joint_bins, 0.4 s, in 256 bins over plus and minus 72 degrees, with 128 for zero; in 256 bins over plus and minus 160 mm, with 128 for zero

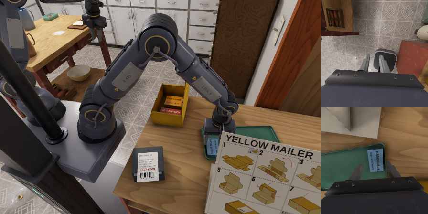R joints 68 24 -6 94 -4 43 94, 183 -629 54, 0 0 -100, -26 97 0, 67. L joints -47 35 -28 78 -15 81 28, 487 90 287, 4 21 -98, 5 -98 -21, 28. Torso joints 573. Base. Camera -308 -606 710, 66 29 -70, 35 -93 -5

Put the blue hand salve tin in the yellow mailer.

129 135 128 126 129 124 127 155 128 128 128 128 128 128 128 64 128 128 128 128
